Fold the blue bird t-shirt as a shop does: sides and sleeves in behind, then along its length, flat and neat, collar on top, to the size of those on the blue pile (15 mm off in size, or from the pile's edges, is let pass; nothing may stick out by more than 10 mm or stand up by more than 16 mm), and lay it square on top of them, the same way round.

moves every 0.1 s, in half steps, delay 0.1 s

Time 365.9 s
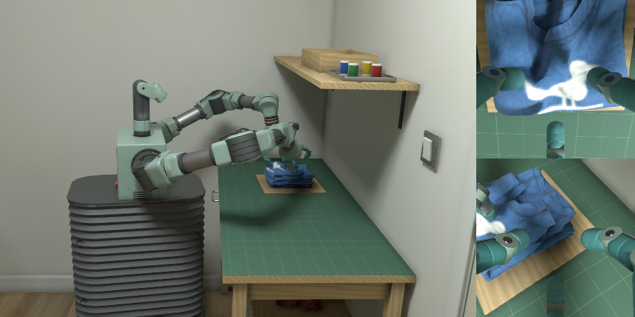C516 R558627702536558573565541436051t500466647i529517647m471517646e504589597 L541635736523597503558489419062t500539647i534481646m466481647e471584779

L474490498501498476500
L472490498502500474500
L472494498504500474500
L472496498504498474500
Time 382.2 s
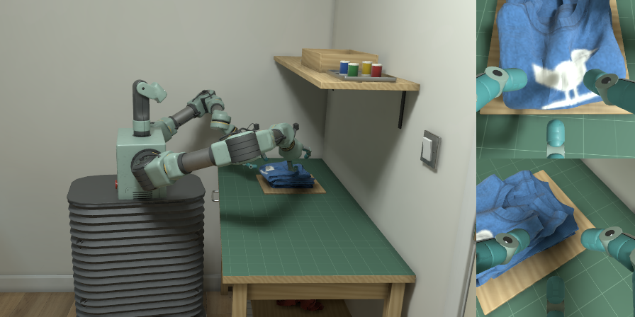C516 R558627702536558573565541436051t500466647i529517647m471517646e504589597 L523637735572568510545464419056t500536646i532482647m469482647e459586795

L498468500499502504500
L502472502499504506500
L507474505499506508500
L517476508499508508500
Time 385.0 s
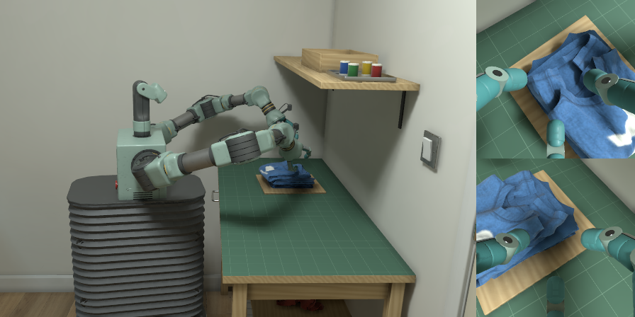C516 R558627702536558573565541436051t500466647i529517647m471517646e504589597 L554621754556576467489467406056t500536646i532482647m468482647e459596801

hold
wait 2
R496500499 L496498501500502498500
R496502499 L495498505500506498500
R494506499502498500500 L493498509499510496500
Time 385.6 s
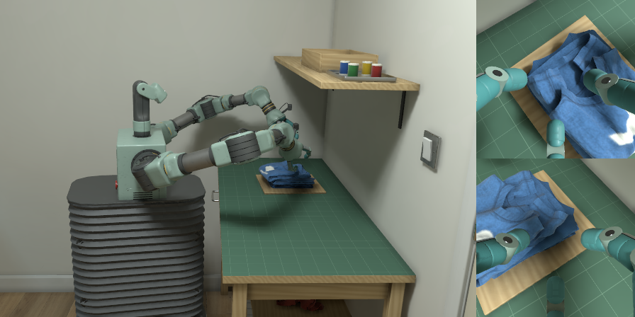C516 R558627702536558573565541436051t500466647i529517647m471517646e504589597 L554621755557575466488467406056t500536646i532482647m468482647e458597801

R494510499502496498500 L492500515497512495500
R494514501 L490502517495516495500
R494514501502496498500 L489504521495518495500
R494516503502496500500 L489508521495522493500
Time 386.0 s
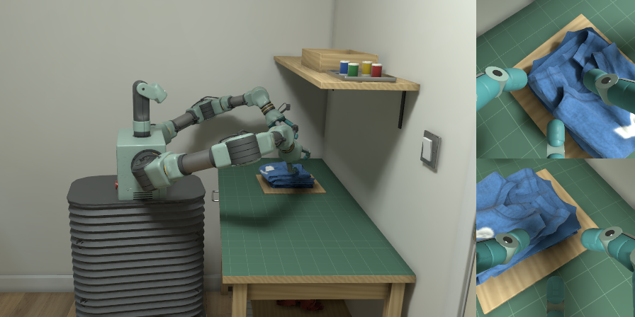C516 R558629702535557575567541438051t500466647i529517647m471517646e504591596 L553621757555573461480465408056t500536646i532482647m468482647e457600804

R494518503502494500500 L489512523495522493500
R493518505502494498500 L489512521493522493500
R493518505502494498500 L487514520493522493500
R493516505502494498500 L488514516493524493500
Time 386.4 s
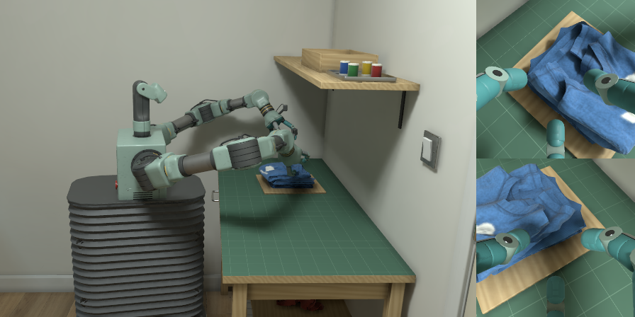C516 R557633703533556576569541440051t500466647i529517647m471517646e505594596 L552623761553570451467463413056t500536646i532482647m468482647e455605807

R495516505502494498500 L488516514495524493500
R497514506 L488518513495522493500
R497516506502496500500 L488520513495522493500
R497514510502496500500 L488522511493518493500
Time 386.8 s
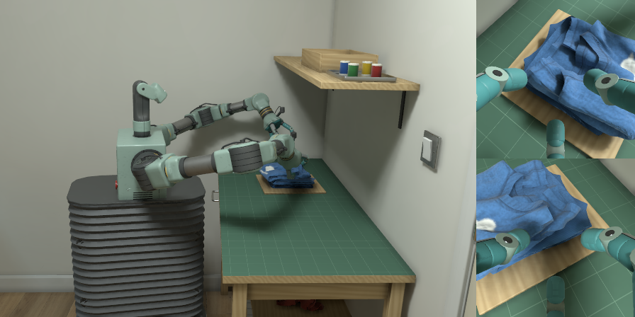C516 R556636704531555578571542443051t500466647i529517647m471517646e506597596 L550626763548566442454462420056t500536646i532482647m468482647e455609808

R496514512500496500500 L489524509493516495500
R496514514500496500500 L487526506493512495500
R498512514 L487530506493512495500
R498514514500496500500 L487536506493512495500
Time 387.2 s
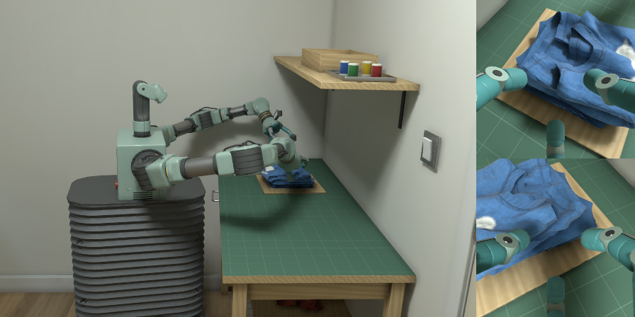C516 R556639706529555579572542445051t500466647i529517647m471517646e508599597 L548631765544561435446460426056t500536646i532482647m468482647e454614810

R498512514 L489536505493512495500
R498512514500496500500 L489536505494510497500
R496508514 L490530501494508497500
R497506510 L492524501496506497500
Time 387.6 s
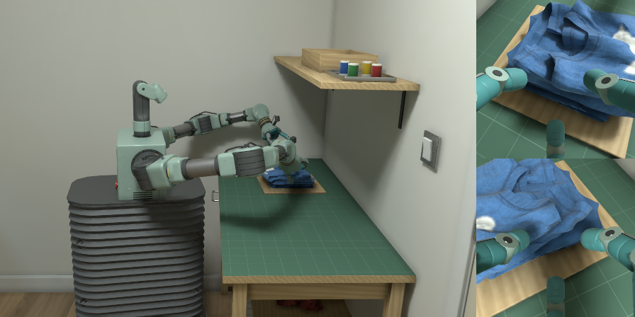C516 R556641709527555579573542446051t500466647i529517647m471517646e509601600 L546638766541557429439459432056t500536646i532482647m468482647e453619811

R497502508 L494516499498506498500
L496508499
L496502497
R498498498
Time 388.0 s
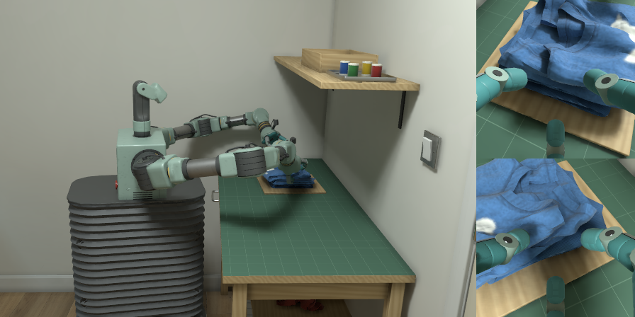C516 R556642711527555579573542447051t500466647i529517647m471517646e509601601 L546641766540556427437459434056t500536646i532482647m468482647e453621811

hold
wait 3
R499496496
hold
hold
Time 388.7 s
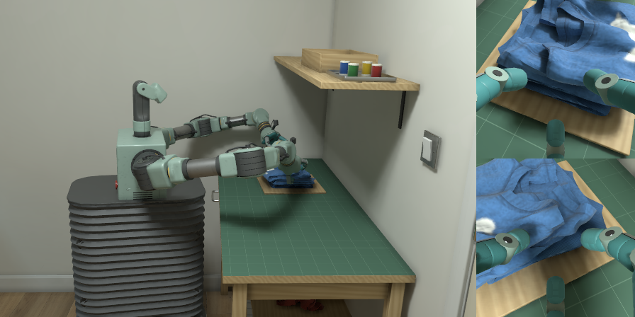C516 R556642710527555579573542447051t500466647i529517647m471517646e509602600 L546641766540556427437459434056t500536646i532482647m468482647e453621811

hold
R498498500
hold
L499496496
R502496500 L503494496
R506494503500498500500 L507492495498500500500
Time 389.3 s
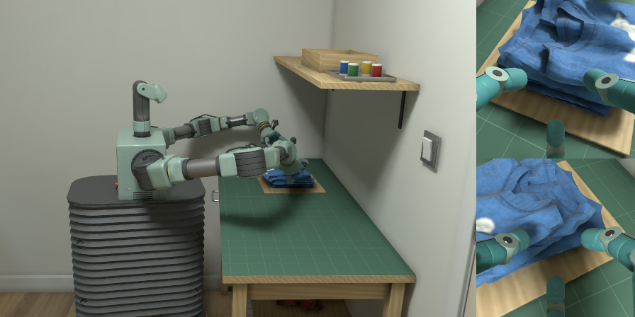C516 R557642710527555579573542447051t500466647i529517647m471517646e509602600 L546641766540556427437459434056t500536646i532482647m468482647e453621811

R511490508 L513490494
R515488510 L517488490
R520484515500498498500 L524486487500502498500
R524484517500496500500 L526484487
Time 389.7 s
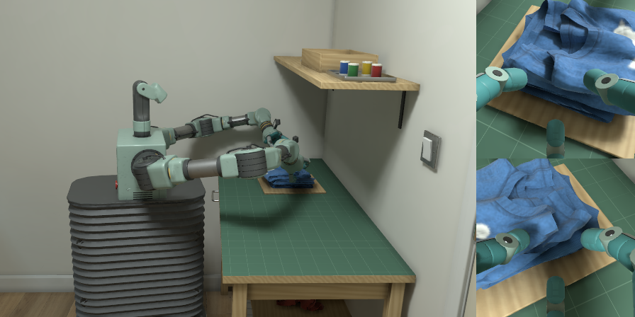C516 R559640712526555580574542447051t500466647i529517647m471517646e510603603 L549639765540555427437458434056t500536646i532482647m468482647e456620808

R526484520 L528484484500504498500
R526484520502496500500 L526486483
R521486521 L525488481498502500500
R519488521500496498500 L521490481498502500500
